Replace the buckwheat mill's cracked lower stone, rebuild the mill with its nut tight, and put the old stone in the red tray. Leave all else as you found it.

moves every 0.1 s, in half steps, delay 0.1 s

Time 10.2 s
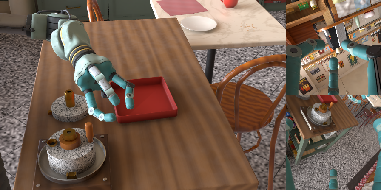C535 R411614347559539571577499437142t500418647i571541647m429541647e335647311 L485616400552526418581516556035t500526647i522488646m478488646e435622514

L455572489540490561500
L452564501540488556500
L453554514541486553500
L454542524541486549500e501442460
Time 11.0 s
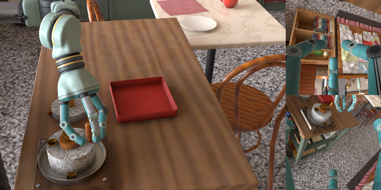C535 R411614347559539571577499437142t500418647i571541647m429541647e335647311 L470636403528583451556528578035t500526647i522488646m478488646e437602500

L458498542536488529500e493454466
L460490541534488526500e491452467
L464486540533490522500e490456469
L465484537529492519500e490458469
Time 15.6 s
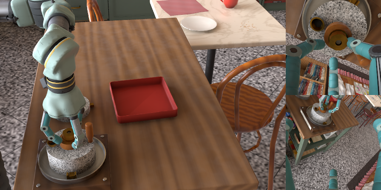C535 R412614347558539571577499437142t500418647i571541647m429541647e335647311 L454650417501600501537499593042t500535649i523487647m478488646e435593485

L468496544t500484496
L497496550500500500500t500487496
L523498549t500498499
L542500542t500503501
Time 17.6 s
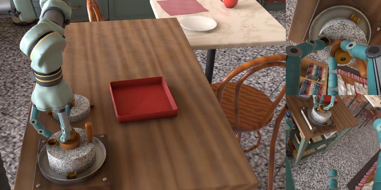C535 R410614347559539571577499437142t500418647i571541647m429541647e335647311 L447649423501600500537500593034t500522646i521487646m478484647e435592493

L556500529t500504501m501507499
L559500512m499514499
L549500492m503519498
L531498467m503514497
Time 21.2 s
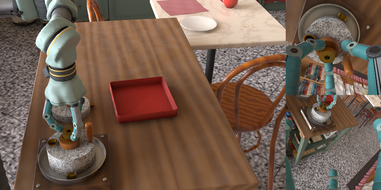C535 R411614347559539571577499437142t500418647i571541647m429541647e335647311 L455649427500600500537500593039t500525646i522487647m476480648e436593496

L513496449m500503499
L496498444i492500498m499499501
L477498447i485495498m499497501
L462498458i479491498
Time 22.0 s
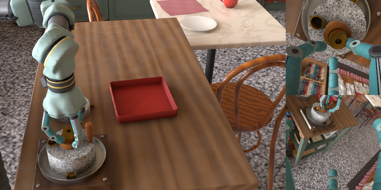C535 R412614346558539571577499437142t500418647i571541647m429541647e335647311 L455649417501600501537498593037t500534648i518488645m479488646e434592485

L506498531t500486497
L518498518t500488497i502500501
Lt500492498
Lt500495498
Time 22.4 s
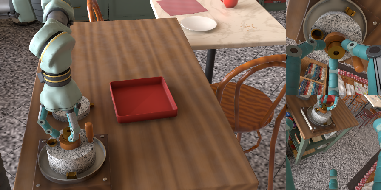C535 R410614347559539571577499437142t500418647i571541647m429541647e335647311 L453649422501600500537500593033t500525647i521488646m479488646e435592490

hold
Lt500498499
L497496499
L512494483t500499500
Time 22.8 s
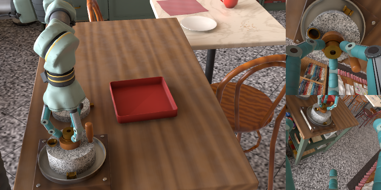C535 R411614347559539571577499437142t500418647i571541647m429541647e335647311 L454649422500600500537500593032t500522646i522487647m479488646e435593490

L523494465t500501500
L506494462
L478496473
L454496496
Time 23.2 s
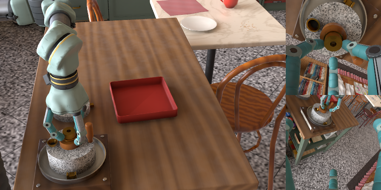C535 R411614347559539571577499437142t500418647i571541647m429541647e335647311 L456648418500600500537500593035t500525647i523487647m479488646e434593485

L443498514
L441498530t500490498
L453498540t500486497e507508543
L482496546t500485496e506508546
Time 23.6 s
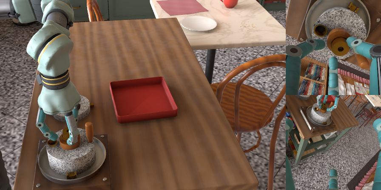C535 R412614347558539571578499437142t500418647i571541647m429541647e335647311 L450648420501600501537499593040t500534648i522487647m479488646e435591488

L513498549t500493497e506510544
L535500545t500502500e505514533
L549500537t500505502m501505500e504516513
L558500519m499513499e501512493
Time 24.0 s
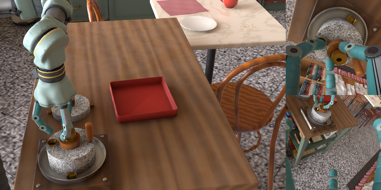C535 R411614346559539571577499437142t500418647i571541647m429541647e335647311 L449648425500600500538500593036t500521645i522487647m480476647e435592495

L559500503m498520499e500512471
L544500481t500501500m502521497e497512453
L525498459m502506499e494506436
L505498446m501498500
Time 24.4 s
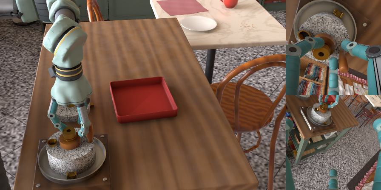C535 R411614347558539571577499437142t500418647i571541647m429541647e335647311 L458648426499600500537501593038t500525647i529488648m477490646e436594493

L488498443i486496498
L470498452i480491498
L459498471i477493496
L448498498i491499498
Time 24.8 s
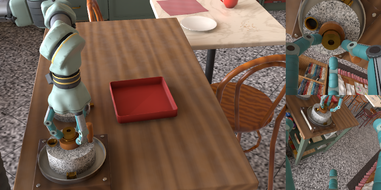C535 R411614347559539571577499437142t500418647i571541647m429541647e335647311 L457648418500600500537500593037t500525646i526487647m479488646e434594484

L440496518i501501500
L439498534t500493498i504501501
L451496541t500487497i504501501
L482496546t500486497
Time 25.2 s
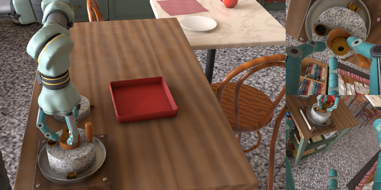C535 R412614347558540571577499437142t500418647i571541647m429541647e335647311 L450648420501600500537499593039t500535649i520487646m479488646e435592488

L513498549t500494499
L537500544t500501500
L550500536t500503501m500505500
L559500521t500503501m498512500
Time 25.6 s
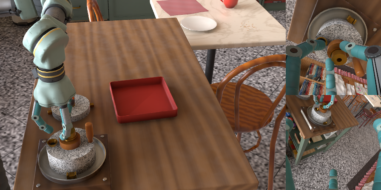C535 R411614346559539571577499437142t500418647i571541647m429541647e335647311 L449648425500600500538500593036t500522646i521487646m480476647e435592495

L559500503m497520500
L543502479m503520497
L524498457m502506499
L504498447m501499500
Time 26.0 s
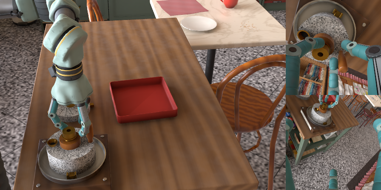C535 R411614347558539571577499437142t500418647i571541647m429541647e336647311 L458648427499600500537500593038t500525647i528489647m477489647e435593493

L487498444i488497499
L468498451i482492499m500497500
L458498467i477492498
L449498496i486496497
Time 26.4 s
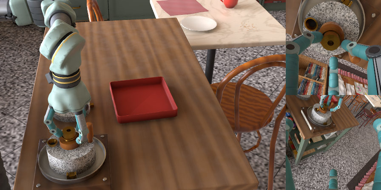C535 R411614347558539571577499437142t500418647i571541647m429541647e335647311 L457648418500600500537500593038t500525647i529489648m478488647e434593484

L442498517t500497499i498499500
L440498533t500492498i504500501
L451498541t500487497
L480496547t500486496
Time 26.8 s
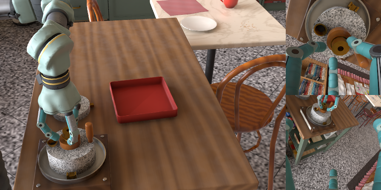C535 R412614347558540571577499437142t500418647i571541647m429541647e335647311 L451648420501600501537499593039t500534649i519487646m478487646e435591488

L511498550t500494498
L536500543t500501500e506518531
L550500534t500504501m501505499
L558500519m500511500
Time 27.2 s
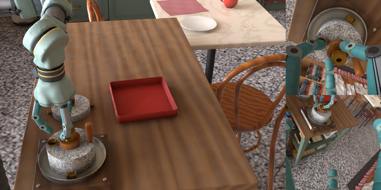C535 R411614346559539571577499437142t500418647i571541647m429541647e335647311 L449648425500600500538500593037t500522645i522487647m480476647e435591495

L557500504m500518500
L541500480m504518498
L524496457m501507499
L503496445i495498499m499501500
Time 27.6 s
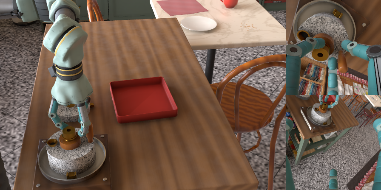C535 R411614347558539571577499437142t500418647i571541647m429541647e335647311 L458648427499600500537500593037t500525646i527490647m479487647e436594493

L486498443i489496498m499498500
L467498449i484491499
L452496461i480484499
L448494483i477484499
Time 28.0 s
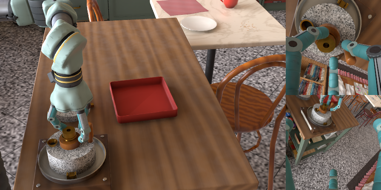C535 R411614348558539571578499437142t500418647i571541647m429541647e335647311 L457648420500600501538500593043t500525646i538502646m478488646e434594485

L444496509i491494499
L444498531t500490498i501499501
L450496544t500485497i505501501
L477494549t500483496
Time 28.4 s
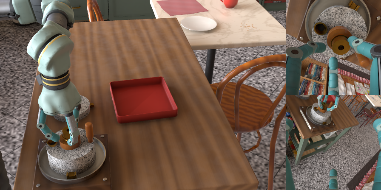C535 R412614347558539571577499437142t500418647i571541647m429541647e335647311 L451648419501600501537499593040t500537649i517485646m478488646e435591488

L508496549
L534500544t500501500
L550502534t500504501m502506499
L558500519t500505501m500513499
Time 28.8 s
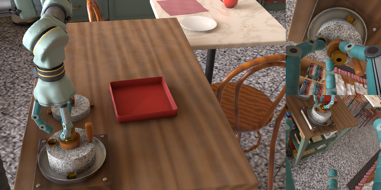C535 R410614346559539571577499437142t500418647i571541647m429541647e335647311 L449647425500600500538500593036t500521645i522487646m478476647e435591495

L557500504m496520500
L529498486m493526500
L486500471i499501500
L473498471i494501499m501500500
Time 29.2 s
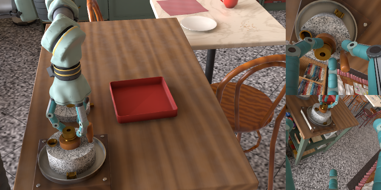C535 R411614347558539571577499437142t500418647i571541647m429541647e335647311 L457648426499600500537500593038t500526646i527487647m477489647e435593494

L477498480i493500499m501495501
Li494500499m500495501
Li499500500
hold
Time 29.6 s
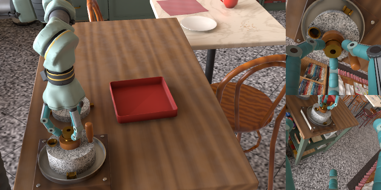C535 R411614347559539571577499437142t500418647i571541647m429541647e335647311 L454648422500600500537500593034t500526646i521487646m478488647e435592490

hold
L497500504t500496500i496503500m505502500
hold
Lt500496500m505503500
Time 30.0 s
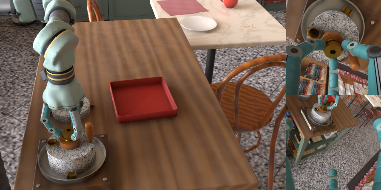C535 R411614347559539571577499437142t500418647i571541647m429541647e335647311 L454648422500600500537500593033t500525646i521488647m479488647e435592491

L499500503t500496501i501500500m501500500
L499500503t500495498i492504496m508505496
Lt500489495i484509492m516509492
Lt500485491i477513487m521513487
L498498501500494500500t500490495i484509492m515509492
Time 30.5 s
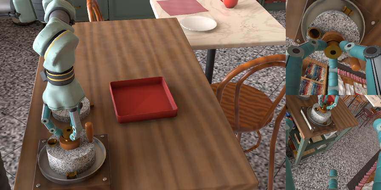C535 R411614347559539571577499437142t500418647i571541647m429541647e335647311 L454648422500600500537500593026t500521646i519489646m482489646e435592490

L497496504500464500500
L497492504500428500500
L497490504500400500500t500489495i482508492m515509492
L496488502500396500500t500487494i479507490m516513490
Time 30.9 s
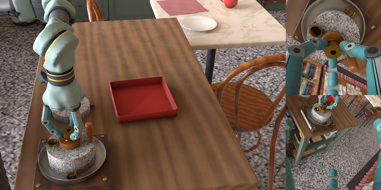C535 R411614347559539571577499437142t500418647i571541647m429541647e335647311 L454648422500600500520500598026t500521646i520492646m484488646e435590490

L499488503499424498500t500485493i476504489m516518489
Lt500485493i474501488m515522488
L499490503i473499488m514524488
L499492503500496500500i475500489
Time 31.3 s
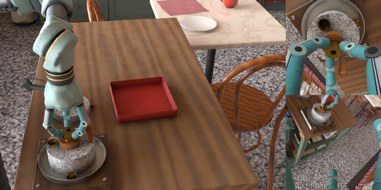C535 R411614347559539571577499437142t500418647i571541647m429541647e335647311 L453648422500600500474500596025t500521646i519496646m485485646e433584490

L502496504500498500500i479502490m520519486
Li483504492m523517485
hold
L503488505
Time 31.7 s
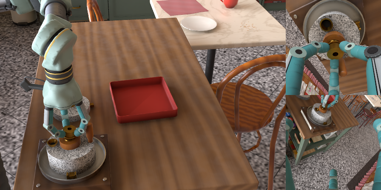C535 R411614347559539571577499437142t500418647i571541647m429541647e335647311 L453647422500600500471500596025t500521646i514491645m478490648e433584490

L503468505
L505442515
L507414532t500487495i488502495m522514487
L514418566t500490496i492501497m520512489
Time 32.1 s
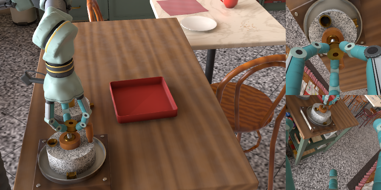C535 R411614347558539571577499437142t500418647i571541647m429541647e335647311 L454642423500600500471500596025t500521645i512491644m477490648e432581490

L524450606t500489495i490502496m522513488e499486587
L533492637t500487494i488504494m526515485
L539522655t499486493i486506492m528517483
L540536658t499486493m526516484
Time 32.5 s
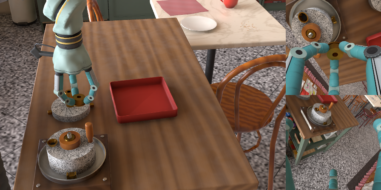C535 R411614347559539571577499437142t500418647i571541647m429541647e335647311 L458634440500600500471500596025t500520645i513490645m477489648e432577503

L538542657t499486493m526516484
L537542655t499486494i486505493
L537544655
L537544655
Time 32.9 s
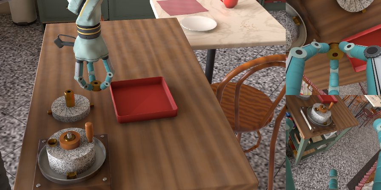C535 R411614347559539571577499437142t500418647i571541647m429541647e335647311 L465642467500600500472500596025t500520645i513491645m477489648e430584526

L539544656
L539542656
L539542656t499486494i487505494m527515484
L538542657t499486494i488505494
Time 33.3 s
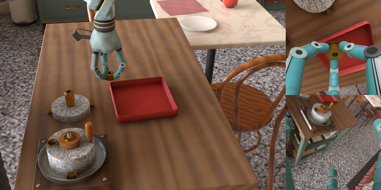C535 R411614347559539571577499437142t500418647i571541647m429541647e335647311 L472650493500600500472500596025t500520645i513491645m477489648e425592543

L538542657t499486493
L538544657t499486494
L538544657t498486494
L534552641t498487494i487504494
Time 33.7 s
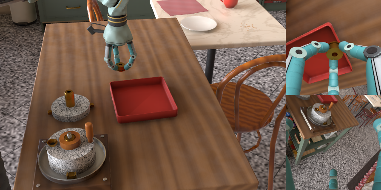C535 R411614347559539571577499437142t500418647i571541647m429541647e335647311 L479657520500600500472500596025t500520645i514491645m478488647e419600555

L527568616t498487493m526517483
L517576578t498487493
L508570540t498487493
L502554514t498487494
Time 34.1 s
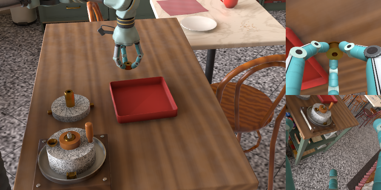C535 R411614347559539571577499437142t500418647i571541647m429541647e335647311 L484669539499600500472500596025t500520645i514491646m479488647e416608559

L499538503t498487494i487503494
L497524499t498487494
Lt498487494
Lt498487494m526517483
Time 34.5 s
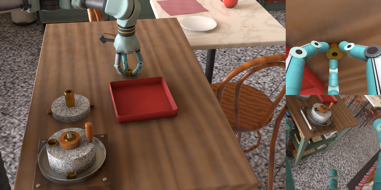C535 R411614347559539571577499437142t500418647i571541647m429541647e335647311 L484676540500600500472500596025t500520645i514491646m479488647e416612559

Lt498487494
Lt498487494
Lt498487494
Lt499490496i490502496m520513489
Lt500497499i497501499m507505497
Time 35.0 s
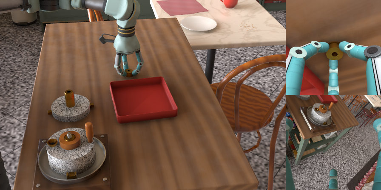C535 R411614347559539571577499437142t500418647i571541647m429541647e335647311 L484676539500600500472500596025t500520645i514491646m479488647e416612559

Lt500501500i501500500m499500500
Lt500502500i502499500m498499500
Lt500503500i502498500m498499500
Lt500504500i503497500m497498500
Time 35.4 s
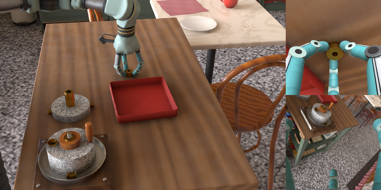C535 R411614347559539571577499437142t500418647i571541647m429541647e335647311 L484676539500600500472500596029t500522646i516491646m477487647e416612559

L498496501t500513500i513492500m491494499
L498480501t500521501i521489501m485491500
L497460499t500526501i526486501m480488500
L491432482500502500500t500527500i526485500m477487499
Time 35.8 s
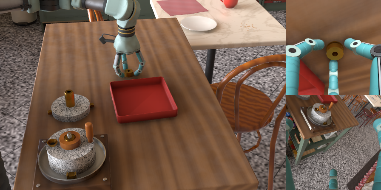C535 R411614347559539571577499437142t500418647i571541647m429541647e335647311 L484676539500600500472500596052t500535646i527484646m469482647e416612559

L486414458t500527500i525485499m476486499
L476418418500506500500t500524500i524486499m477487499
L467432385500508500500t500514500
L460446362500508500500t500509500
